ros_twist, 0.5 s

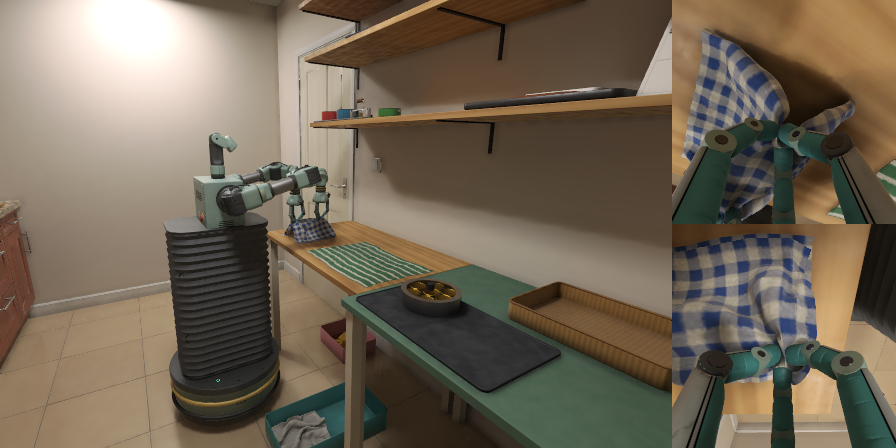R 440 64 104, 0 0 -100, -87 50 0, 4, tips 0 -12 144, 9 4 143, -8 3 142. L 600 64 105, 0 0 -100, 87 -49 0, 5, tips 0 3 145, 10 -8 146, -13 -8 142. Base. Camera -319 -1680 546, 49 84 -24, 86 -50 1

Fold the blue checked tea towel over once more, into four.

right_twist: {linear: {x: 0.001, y: 0.009, z: 0.098}, angular: {x: 0.00, y: 0.00, z: 0.00}}
right_gripper: {position: 0.006}
right_thumb: {thumb_x: 0.000, thumb_y: 0.000, thumb_z: 0.000}
right_index: {index_x: 0.000, index_y: 0.000, index_z: 0.000}
right_middle: {middle_x: 0.000, middle_y: 0.000, middle_z: 0.000}
left_twist: {linear: {x: -0.006, y: 0.009, z: 0.097}, angular: {x: 0.00, y: -0.01, z: 0.00}}
left_gripper: {position: 0.013}
left_thumb: {thumb_x: 0.000, thumb_y: 0.000, thumb_z: 0.000}
left_index: {index_x: 0.000, index_y: 0.000, index_z: 0.000}
left_middle: {middle_x: 0.000, middle_y: 0.000, middle_z: 0.000}
cmd_vel: {linear: {x: 0.000, y: 0.000}, angular: {z: 0.000}}
